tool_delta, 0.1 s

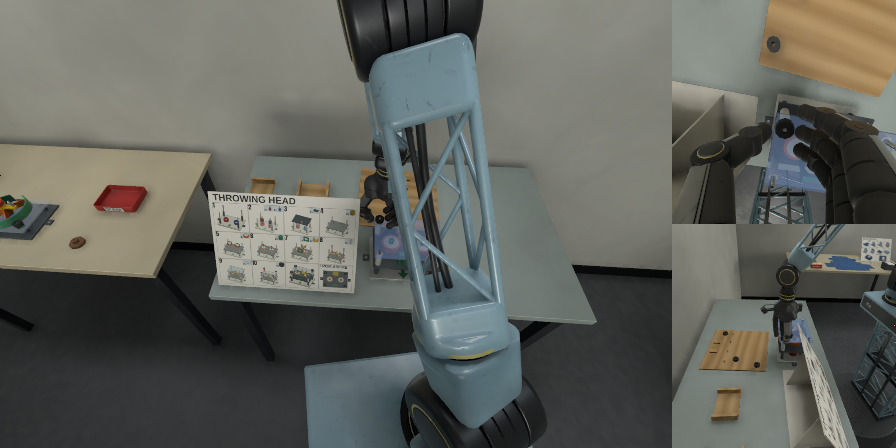R 134 741 614, 0 100 0, 100 0 7, 31, tips 0 -28 175, 30 25 178, 0 25 178, -30 25 178. Base. Camera 1714, 0 79 62, 100 0 0

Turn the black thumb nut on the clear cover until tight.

R500500501501500499493t500504500i500495500m500495500r500495500
